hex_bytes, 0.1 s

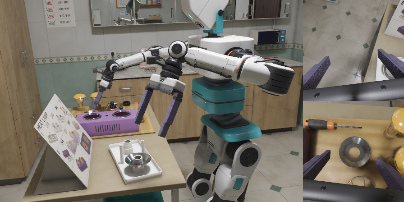R -365 536 1680, -47 88 -2, -4 0 100, 122. L -20 356 854, -41 87 -29, -58 0 82, 128. Base. Camera 625, -1 30 95, 100 4 0

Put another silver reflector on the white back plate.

80480D8098047ED80B0CD800800800800800800000800800800
